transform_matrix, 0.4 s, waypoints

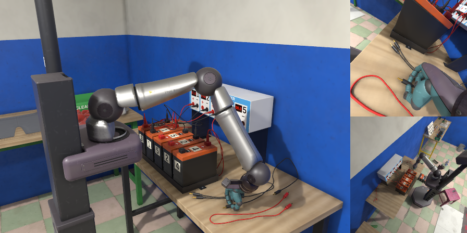R 446 -209 815, -7 2 -100, 26 97 0, 0, tips 18 37 105, 19 56 107, 6 44 66, -10 41 58, -21 40 53. Base. Camera -216 -892 1502, 49 81 -32, 85 -53 -2
matrix: -0.963 0.262 -0.071 0.446 0.261 0.965 0.018 -0.209 0.073 -0.001 -0.997 0.815; gripper: 0.000; thumb: 0.018 0.037 0.105; index: 0.019 0.056 0.107; middle: 0.006 0.044 0.066; ring: -0.010 0.041 0.058; little: -0.021 0.040 0.053
base: 0.000 0.000 0.000

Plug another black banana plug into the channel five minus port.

matrix: -0.963 0.262 -0.071 0.446 0.261 0.965 0.016 -0.209 0.073 -0.003 -0.997 0.824; thumb: 0.021 0.058 0.091; index: 0.024 0.034 0.090; middle: 0.006 0.045 0.063; ring: -0.011 0.042 0.057; little: -0.021 0.041 0.051
